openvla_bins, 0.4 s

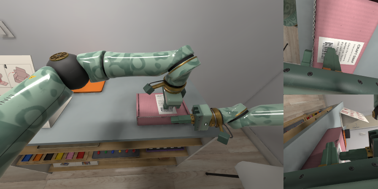R 131 104 390, -95 14 28, -29 -70 -65, 0. L 105 50 414, 2 62 78, 1 -78 62, 0. Base. Head 3 44. Camera 408, 0 -71 -70

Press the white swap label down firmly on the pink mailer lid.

128 129 127 128 128 128 0 127 131 127 128 128 128 0 128 128 128 128 128
